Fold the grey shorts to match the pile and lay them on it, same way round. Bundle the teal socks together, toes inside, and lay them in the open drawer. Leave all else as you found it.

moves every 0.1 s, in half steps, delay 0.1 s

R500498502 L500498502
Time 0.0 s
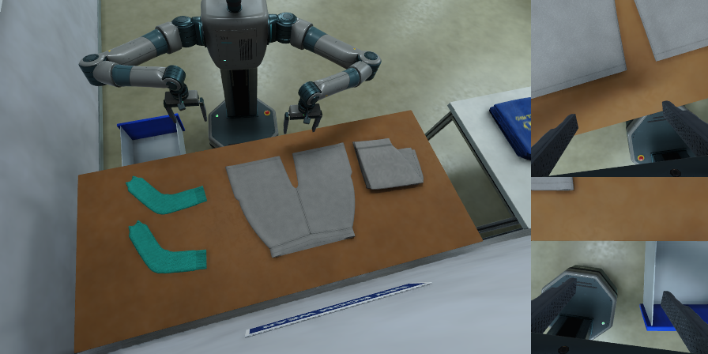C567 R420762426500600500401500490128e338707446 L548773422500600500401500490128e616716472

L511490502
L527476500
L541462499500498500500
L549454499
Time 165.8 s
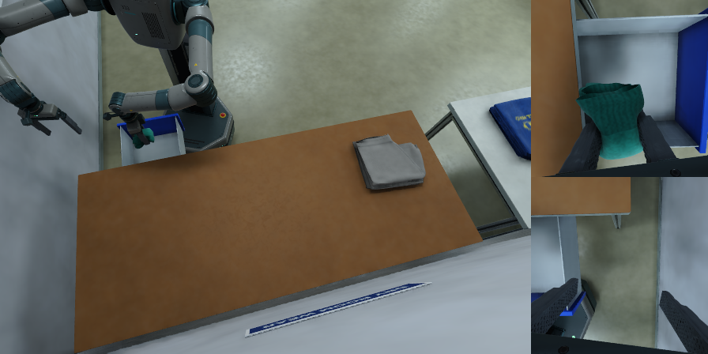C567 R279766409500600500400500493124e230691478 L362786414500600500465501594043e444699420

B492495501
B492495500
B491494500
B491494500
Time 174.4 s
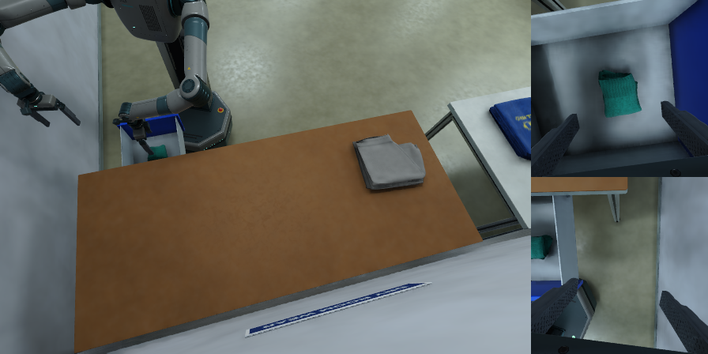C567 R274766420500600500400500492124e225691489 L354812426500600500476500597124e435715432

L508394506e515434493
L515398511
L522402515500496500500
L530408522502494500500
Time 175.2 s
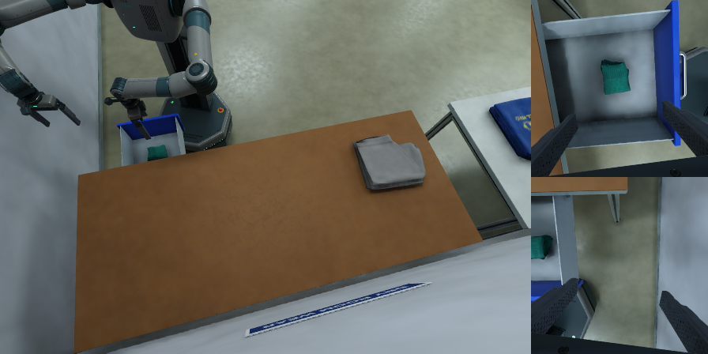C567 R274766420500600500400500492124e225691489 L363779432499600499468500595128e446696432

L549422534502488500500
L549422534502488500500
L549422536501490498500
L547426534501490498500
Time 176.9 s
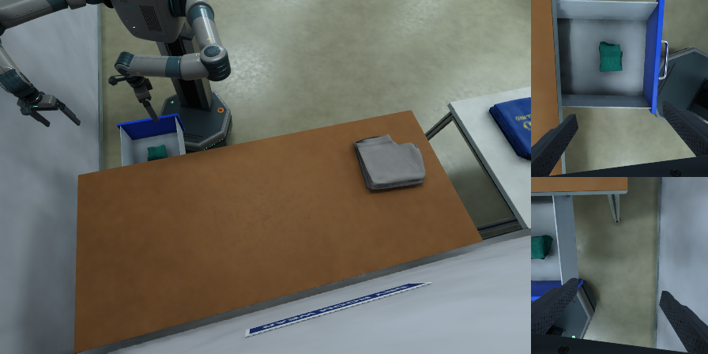C567 R274766420500600500400500492124e225691489 L374761440500600500460500592128e459684437

done
